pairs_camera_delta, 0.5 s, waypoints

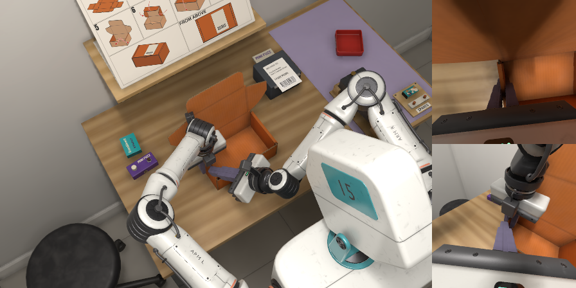R -5 79 1355, -67 -8 74, 49 -79 37, 0. L -33 73 1448, 2 40 92, 84 -50 20, 8. Base. Camera 1341, -7 -46 -89

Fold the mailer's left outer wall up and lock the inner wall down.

R: position x=+5 y=+11 z=+20 rotation rx=-0.6 ry=+0.8 rz=-0.3 | L: position x=+0 y=+11 z=+20 rotation rx=+0.0 ry=+0.3 rz=-0.2 grip=-8 | base forward=+0 left=+0 turn_left=+0.0
